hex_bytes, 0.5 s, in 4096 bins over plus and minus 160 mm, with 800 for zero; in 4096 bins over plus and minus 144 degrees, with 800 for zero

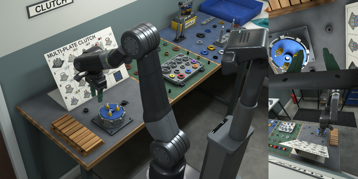R -153 968 1167, 0 100 0, -64 0 77, 44. Base. Camera 1945, 1 62 79, 100 -2 0

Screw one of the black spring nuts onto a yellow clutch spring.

96DAA2AFF8017FC6779AB800800800
